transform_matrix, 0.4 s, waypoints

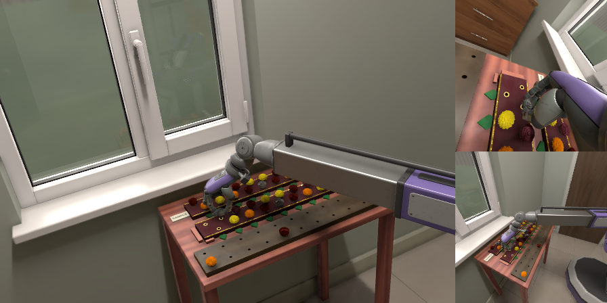R 670 616 45, 0 0 -100, 28 96 0, 20, tips 15 30 122, 24 64 123, 7 65 123, -8 29 64, -17 31 57. Camera -427 711 804, 88 -11 -46, -19 -97 -12
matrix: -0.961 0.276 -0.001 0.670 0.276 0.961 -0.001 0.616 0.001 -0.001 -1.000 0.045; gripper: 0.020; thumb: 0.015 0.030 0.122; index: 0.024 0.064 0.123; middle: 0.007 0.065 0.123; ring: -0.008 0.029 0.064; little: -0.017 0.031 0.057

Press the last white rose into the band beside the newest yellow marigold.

matrix: -0.961 0.277 -0.002 0.670 0.277 0.961 -0.004 0.616 0.000 -0.004 -1.000 0.038; gripper: 0.005; thumb: 0.018 0.049 0.115; index: 0.022 0.053 0.120; middle: 0.006 0.056 0.118; little: -0.016 0.031 0.059
